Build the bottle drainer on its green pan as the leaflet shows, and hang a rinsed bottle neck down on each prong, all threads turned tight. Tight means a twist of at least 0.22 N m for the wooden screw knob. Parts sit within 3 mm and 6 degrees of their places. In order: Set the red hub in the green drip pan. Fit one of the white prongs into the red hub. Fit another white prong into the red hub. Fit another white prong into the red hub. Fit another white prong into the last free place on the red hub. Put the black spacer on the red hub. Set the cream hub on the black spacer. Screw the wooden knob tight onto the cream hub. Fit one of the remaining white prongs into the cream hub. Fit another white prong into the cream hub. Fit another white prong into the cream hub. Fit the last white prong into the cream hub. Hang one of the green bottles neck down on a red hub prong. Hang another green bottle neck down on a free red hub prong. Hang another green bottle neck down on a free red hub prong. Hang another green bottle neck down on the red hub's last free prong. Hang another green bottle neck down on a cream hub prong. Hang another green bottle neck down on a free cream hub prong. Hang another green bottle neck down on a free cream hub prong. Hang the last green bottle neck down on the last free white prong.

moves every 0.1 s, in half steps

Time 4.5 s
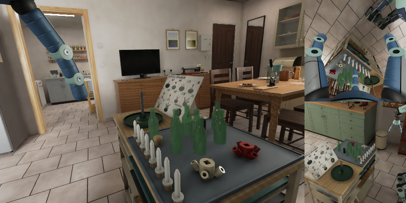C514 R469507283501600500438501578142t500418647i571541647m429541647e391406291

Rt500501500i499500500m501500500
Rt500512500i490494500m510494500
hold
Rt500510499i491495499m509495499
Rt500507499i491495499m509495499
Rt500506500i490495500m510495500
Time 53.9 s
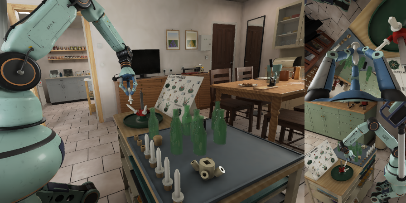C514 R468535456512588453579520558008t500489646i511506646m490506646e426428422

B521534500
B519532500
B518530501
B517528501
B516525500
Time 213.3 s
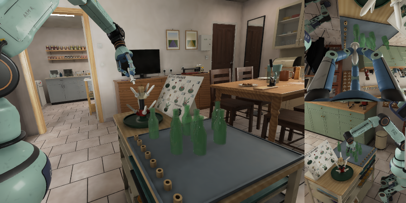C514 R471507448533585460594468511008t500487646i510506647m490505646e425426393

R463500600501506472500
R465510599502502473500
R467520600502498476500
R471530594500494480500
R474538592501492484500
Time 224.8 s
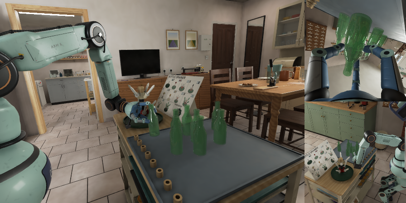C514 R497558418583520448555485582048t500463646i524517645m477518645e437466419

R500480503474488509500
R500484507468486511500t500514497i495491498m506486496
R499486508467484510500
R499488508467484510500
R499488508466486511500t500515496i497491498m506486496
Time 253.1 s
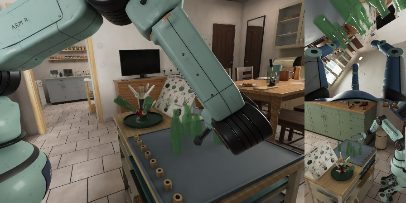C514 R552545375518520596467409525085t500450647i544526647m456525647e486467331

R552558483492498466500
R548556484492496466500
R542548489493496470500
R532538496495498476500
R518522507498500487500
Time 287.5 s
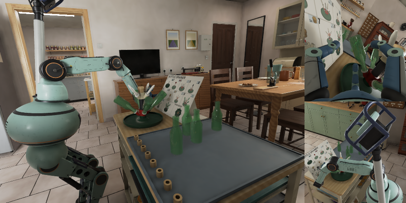C514 R504550509558480421419496441085t500450647i544526647m457525647e432492524

R497418560478478514500
R494408539475478516500
R491404522473482518500
R491408504472484519500
R492414489473486520500
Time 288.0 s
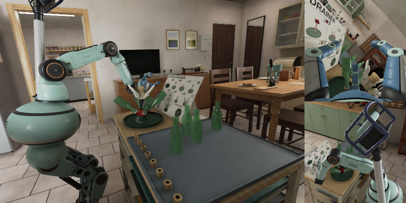C514 R502524517576475439435467432085t500450647i544526647m457525647e426468524

R490420473471488522500
R488426461470490520500
R489430448470492520500
R489438438471494522500
R489446428470498520500
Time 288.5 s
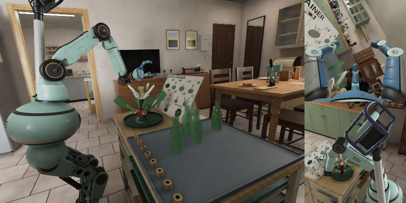C514 R500505504585477453450437440085t500450647i544526647m457525647e420443511

R487452420468500521500
R488460414468502521500
R489466408470504520500
R491474404471506522500
R489482403471508522500
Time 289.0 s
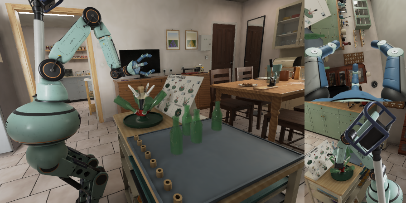C514 R496496479589482457465414464085t500450647i544526647m457525647e414427495

R489490403471510522500
R492498403471510522500
R495504404472510523500
R496510405475512524500
R496518408475512524500
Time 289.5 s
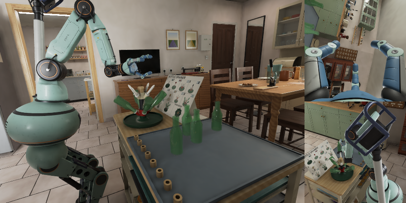C514 R495497452588489453483402492085t500450647i544526647m457525647e413422482

R498526411474512525500
R499534413475512526500
R499538413478510527500
R501546414479510528500
R501554419478510531500
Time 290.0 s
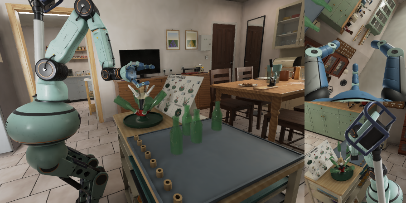C514 R495508427584499446509402516085t500450647i544526647m457525647e419424471

R504560422481508532500
R505566424483508530500
R506576428483510530500
R508582434484510529500
R510588443486508528500
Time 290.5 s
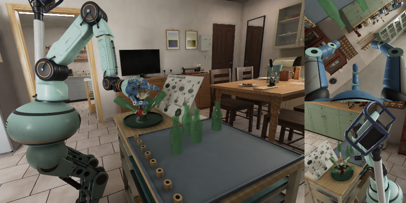C514 R496529407577513438538412530085t500450647i544526647m457525647e432435460

R512594449486506528500
R515596456486504525500
R516598465487502522500
R518590477492500516500
R516576485496498508500
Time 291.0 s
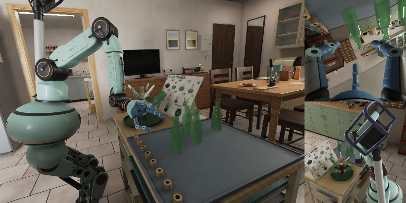C514 R501555397573520434555425538085t500450647i544526647m457525647e445455452

R516548488498498504500
R516522488500500503500
R510508493
hold
hold
hold
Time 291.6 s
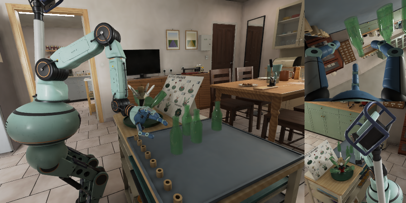C514 R503560395573521434556426538085t500450647i544526647m457525647e448462450

R516502485
R534508469
R542512463
R544512462
R538510467
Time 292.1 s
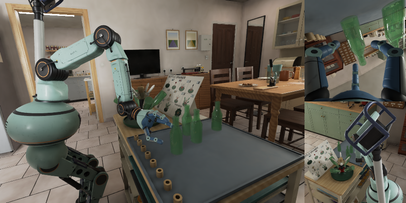C514 R513562387572521434556426538085t500450647i544526647m457525647e449466445

R530506473
R523506480
R518506484
R510502490
R503500498
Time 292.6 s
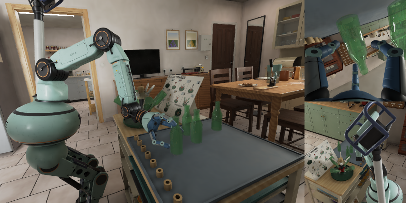C514 R518564382573521434556426538085t500450647i544526647m457525647e449469442

hold
hold
Rt500505500i496497500m504497500
hold
Rt500505500i496497500m504497500
Rt500505500i496498500m504497500
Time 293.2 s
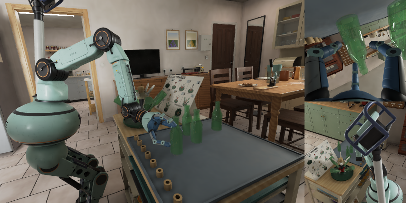C514 R518564382573521434556426538075t500455647i540523647m461523647e449469442

Rt500505500i496498500m504498500
Rt500505500i496498500m504498500
Rt500505500i496498500m505498500
Rt500505500i496497500m504497500
Rt500505500i496497500m505497500
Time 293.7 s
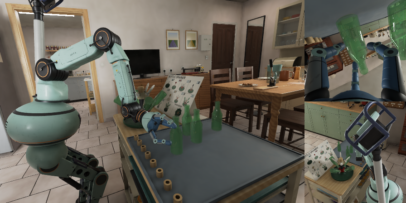C514 R518564382573521434556426538061t500463647i535520647m466519647e449469442

Rt500505500i496497500m505497500
Rt500505500i495498500m505498500
Rt500500499i499500500m505498500
Rt500503499i496498499m503499499
Rt500508498i490494497m509495497
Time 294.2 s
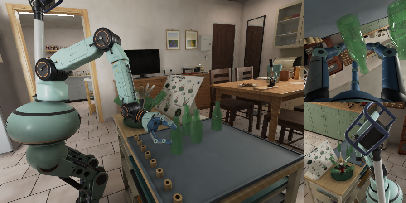C514 R518564382573521434556426538055t500466646i533519647m470517647e449469442

Rt500513496i483490494m515492494
Rt500514496i481489494m517491494
R500498500m516493494
R502482499i481488494
R500462500502500499500t500510497i482489494m515496495
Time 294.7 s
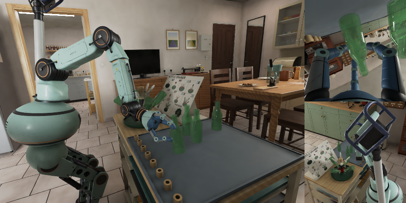C514 R518561382573521435556426538048t500471645i534518647m474512645e449468442

R498440504506502491500m513499496
R496422511512502483500
R489414526519502478500
R482414539522502476500m513500497
R481422552526502475500
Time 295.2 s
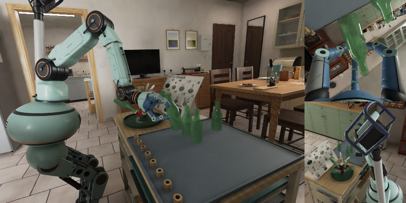C514 R515539389575518437542413524048t500471645i534518647m474513645e441450447

R481432562528500477500
R480440567528498477500
R483448568528498477500i480490493m513501496
R486454568529498478500
R486460571529498478500
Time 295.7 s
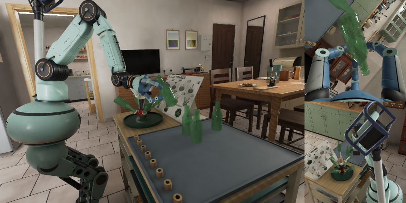C514 R510524408580519443522402499048t500471645i535518647m475514645e431434458

R486464571529498478500
R488466571529498478500
R488468571529498478500
R489472568529496478500t501507498i478491493m512500497
R490476570529496478500
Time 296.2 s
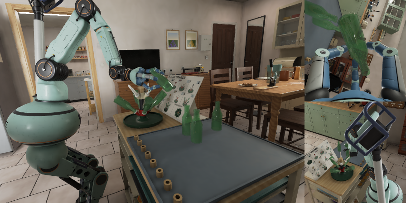C514 R507516428585516450502404472048t500471645i535518647m475514645e422426468

R491478572529496478500
R490478570530496480500
R490480570531494482500
R491482572528494481500t501506498m513501497
R493484570530494483500
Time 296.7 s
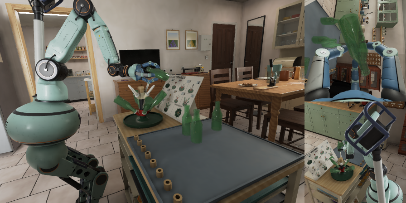C514 R504510448590513458487417445048t500472645i535518647m475515646e415422476

R494486572531494482500
R492488573532494483500
R492490573531492484500
R494490572531492484500
R495492574532492486500
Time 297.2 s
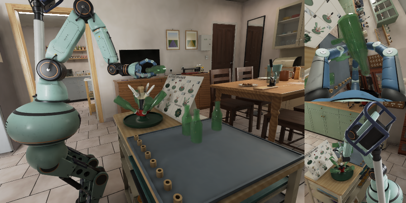C514 R502507469594510468480440422048t500472645i535519647m475515646e411421482

R495494576534492485500
R495496576533492488500
R496500578533492488500
R495502579533492488500t501505499i478491493m513500496
R496504581533492490500
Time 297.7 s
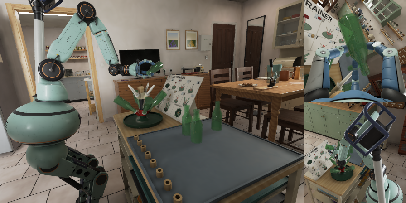C514 R501507491597508478481471406048t500472646i534519647m475515646e410422490

R497508582533492490500
R498512584533492490500
R499516586534492492500
R499520578532492493500
R496520555524494495500
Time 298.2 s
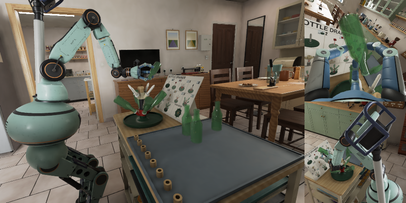C514 R501511513599506487486502401048t500472646i534519647m475515646e411428500

R497520532518496497500
R495520506
R493518490
R494512489
hold
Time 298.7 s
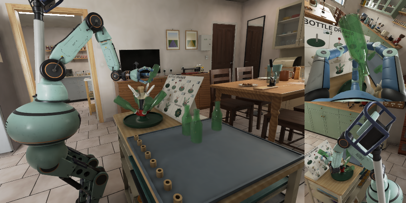C514 R499516514599506488488507401048t500472646i534519647m475515646e413431503

hold
hold
R499500498500498497500
R495504496502494493500
R494508495503492490500t501504498i478491492
R495508494502494493500
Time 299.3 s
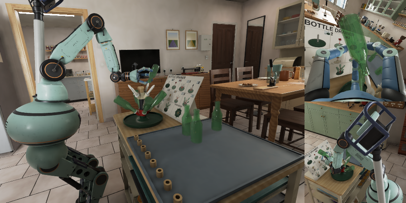C514 R498516514600501492492509401048t500472646i534519647m475515646e415433503

R497508492502498496500
R496508491
R496508491499498498500
R497508492499498498500
R495506494
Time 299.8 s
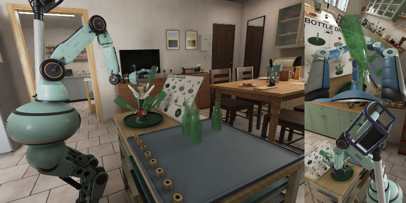C514 R497519511600499494494510401049t500472645i534520646m474515646e418435504

R498504497502500499500
hold
R500500500
hold
hold
R494512489
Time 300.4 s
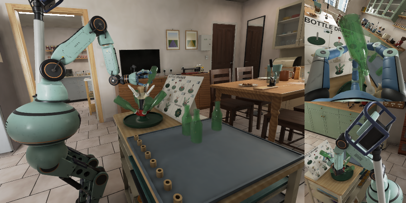C514 R497520511600499494494510401049t500472645i534520646m474515646e418436504

R488526477
R483536470t501504499m514500496
R483536470t501504499
R485532474t501504499
R491522482t501504499
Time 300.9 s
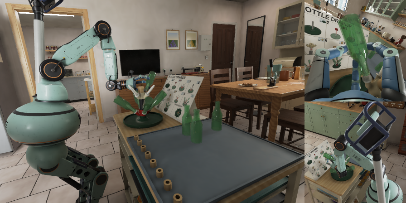C514 R493528503600499494494510401048t500472645i534520646m475515646e424442505

R492516486t501504499
R494514489t501504499
R498508494t501504499
Rt501504499
Rt501504499
R500500500t501504499
Rt501503499i483493495m509498497
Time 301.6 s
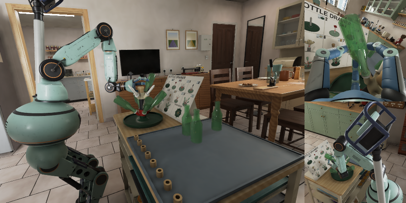C514 R492531502600499494494510401048t500472645i534520646m475515646e426445505

Rt500501500i494497499m504500499
Rt500499500i501500500m499501500
Rt500497500i502501500m497502500
Rt500495500i504502500m496503500
Rt500478500i514508499m483510500
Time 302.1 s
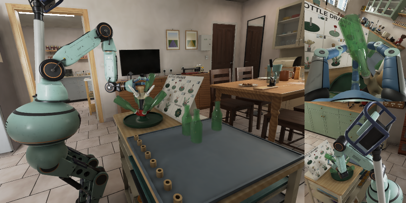C514 R492531502600499494494510401057t500467646i538522647m471517646e426445505

Rt500480501i513508500m484509501
Rt500486501i506504500
Ri498499500
hold
R498500501i497498500
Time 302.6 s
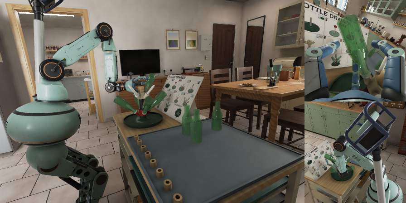C514 R492531502600499494494510401086t500449647i545526647m456526647e426445505

R483494508
R468486514
R459482518497500500500
R456478521496498501500
R462460529492494499500
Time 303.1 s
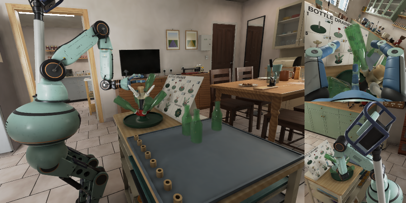C514 R482526506600499495495508400085t500449647i544525647m456526647e420441509

R471442534486492495500
R486422528484494492500
R500406513483498488500
R510404490481502484500
R520406473476506485500
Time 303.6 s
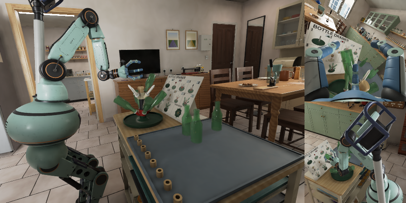C514 R481502509599489498497491400085t500449647i544525647m456526647e407426501

R526412455472510486500
R528422441470512487500
R528438434470514490500
R528450431467516492500
R528460431466516495500
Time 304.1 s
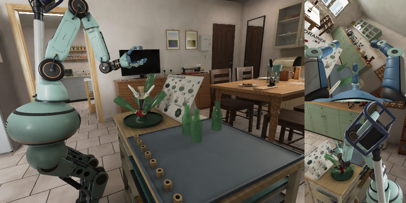C514 R488483492597478491483462409085t500449647i544525647m456526647e401416487

R528468431468516497500
R527476432468516497500
R525482434467516500500
R525488434468516501500
R525492434467516502500
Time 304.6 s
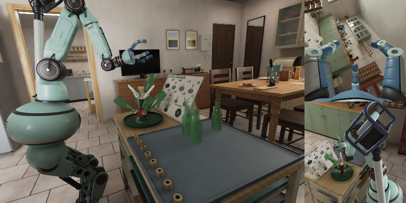C514 R496478473595473484470436429085t500449647i544525647m456526647e402415479

R524498435466516505500
R522502436468516507500
R522506436468516507500
R524510435469514508500
R522512436467514510500
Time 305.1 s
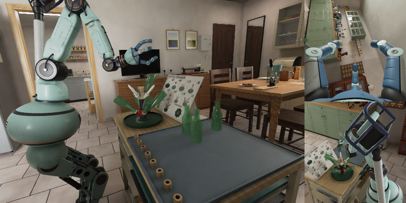C514 R502479455594474479467416458085t500449647i544525647m456526647e407417474

R520516437467514510500
R519522438470512513500
R520528437468512514500
R520530440468510514500
R518536441469510516500
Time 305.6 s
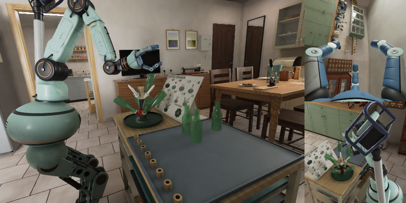C514 R508486437595478476475404490085t500449647i544525647m456526647e415421466

R516540445469508516500
R516546445468506517500
R516552448469506518500
R516558451470504520500
R514564455470502520500
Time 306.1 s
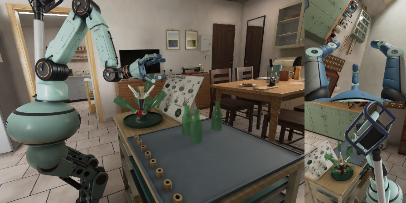C514 R512501423596487476492403521085t500449647i544525647m456526647e424428457

R512568459470500520500
R511574464470498523500
R509580468470496523500
R506586475471494522500
R504592482472492523500
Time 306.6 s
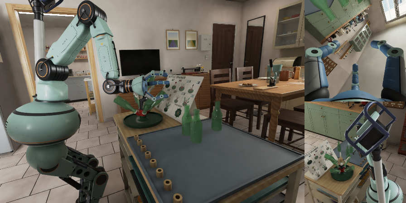C514 R515524414598501481510413548085t500449647i544525647m456526647e434439446

R503598490474488522500
R502600499476486521500
R499602508481486522500
R496602515487486520500
R497586520494486515500
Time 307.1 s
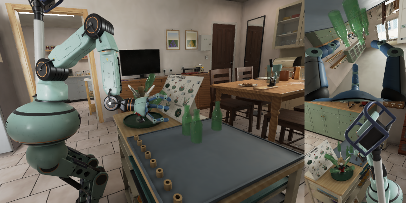C514 R515552416598517492517426565085t500449647i544525647m456526647e442455438

R499568518500490513500
R507542512502494506500
R515520506
R511506502
hold
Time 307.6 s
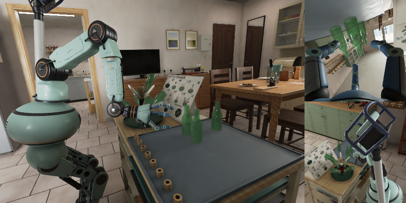C514 R517560418598520497517426565085t500449647i544525647m456526647e446463437

R500500500
hold
R504502499
R523504498500500503500
R544506495
R556510495
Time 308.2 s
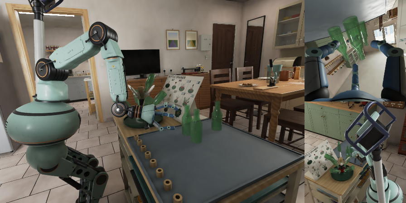C514 R524561418598521497518426565085t500449647i544525647m456526647e446464438

R560512497
R553512500
R540510500
R532506499
R524504499
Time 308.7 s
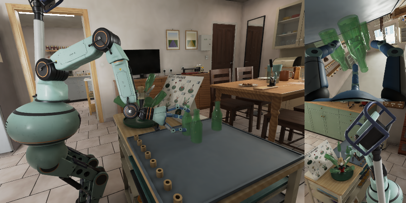C514 R536564417598521497518426565085t500449647i544525647m456526647e449470439

R514502499
hold
R500500500
hold
Rt500505500i496498500m504497500
hold
Rt500505500i496498500m504497500
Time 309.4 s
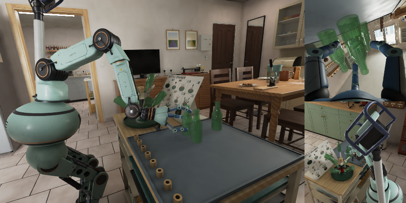C514 R537564417598521496518426565079t500453647i542524647m459524647e449471439

Rt500505500i496498500m504498500
Rt500505500i496498500m504498500
Rt500505500i496498500m505498500
Rt500506500i496497500m505497500
Rt500506500i496497500m504497500
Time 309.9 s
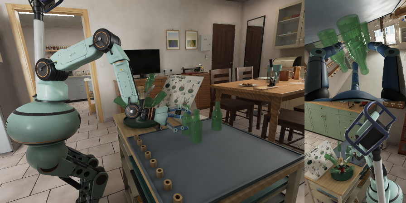C514 R537564417598521496518426565066t500460647i536521647m465521647e449471439

Rt500506500i496497500m504497500
Rt500506500i495498500m505497500
Rt500506500i499500500m505497500
Rt500501500m505498500
Rt500504499i495497499m504498499
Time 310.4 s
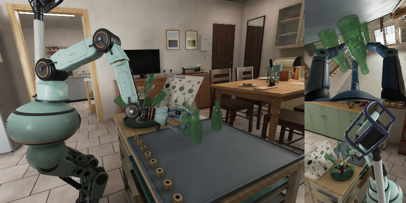C514 R537564417598521496518426565056t500467647i535520647m471517647e449471439

Rt500509497i487492496m509495497
Rt500514495i480488494m515492494
Rt500514495i480488493m516493494
R500496500m513496495
R500480500t500511496i482488494m512499497
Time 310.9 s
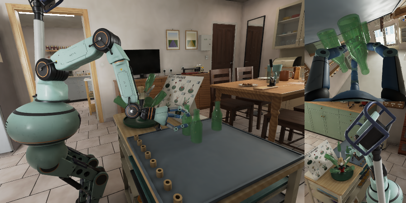C514 R537563417598521497519426565048t500471646i534520647m474512645e449470439

R500460500502500499500m512500497
R496440501509498498500i482488494
R492422503515496496500
R480410507521492494500
R470404513527490492500i481488494m511501497
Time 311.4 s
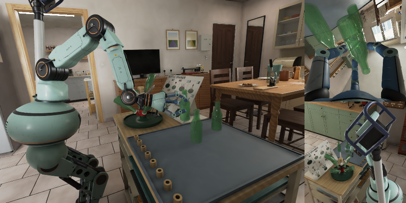C514 R534543419598518503514418556048t500471646i535519647m475513645e443456440

R460406517531488494500
R454412522533486498500
R450422527534486499500
R448430531536486501500
R447442532534484505500t501509497i480488493m511501497
